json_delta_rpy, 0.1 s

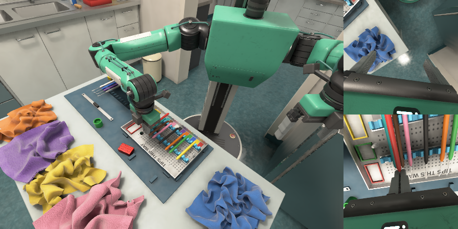R 497 -328 63, -1 0 -100, 51 86 0, 2. L 540 127 251, 0 1 -100, -25 97 1, 110. Base. Camera 883 -165 598, -67 -12 -73, -22 97 5

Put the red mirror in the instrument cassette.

{"right": {"position": {"x": 13.1, "y": 20.3, "z": -0.1}, "grip": 0.03}}
